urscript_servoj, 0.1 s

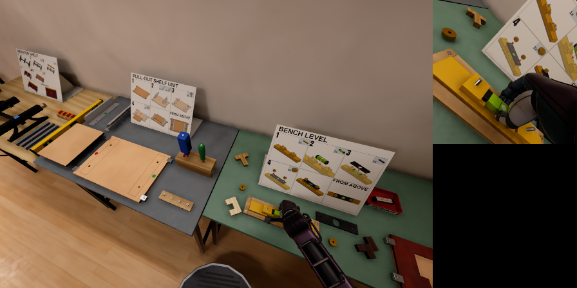R joints -6 31 -25 100 -4 -56 50, 392 -223 863, -2 -3 -100, 97 -23 -1, 13, tips 13 26 104, 20 52 105, 5 52 105, -9 36 47, -18 35 43. Torso joints 869. Base. Camera 126 7 1586, 64 9 -77, 13 -99 0
servoj([-0.1094, 0.5360, -0.4283, 1.7523, -0.0696, -0.9850, 0.8759])
rq_move(215)
set_thumb([0.013, 0.026, 0.104])
set_index([0.020, 0.052, 0.105])
set_middle([0.005, 0.052, 0.105])
set_ring([-0.009, 0.036, 0.047])
set_little([-0.018, 0.035, 0.043])
set_torso([0.869])
set_base([0.000, 0.000, 0.0000])

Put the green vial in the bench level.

servoj([-0.1254, 0.5247, -0.4242, 1.7478, -0.1132, -0.9580, 0.8929])
rq_move(255)
set_thumb([0.015, 0.047, 0.096])
set_index([0.019, 0.043, 0.102])
set_middle([0.005, 0.043, 0.100])
set_base([0.000, 0.000, -0.0002])
